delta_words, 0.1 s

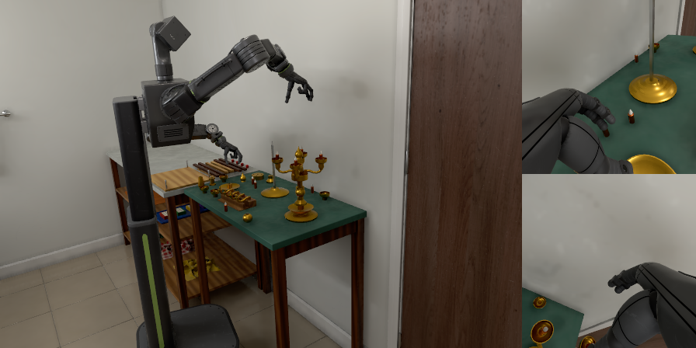R 139 212 1693, 0 100 0, 95 0 31, 81, tips 13 -11 103, 20 89 104, 5 90 105, -8 34 56, -18 33 50. L -180 560 2078, 5 89 -45, -99 -2 -14, 46, tips 13 -10 105, 20 -68 106, 5 -69 105, -9 -34 55, -18 -33 50. Base. Camera 695, -2 29 96, 100 6 0

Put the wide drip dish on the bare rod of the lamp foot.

R right 0t500500500i500500500m500500500r500500500l500500500 L left 25 down 57 tipnear 4 ccw 3 tipright 1 open 1t500500500i500500500m500500500r500500500l500500500 B500500500
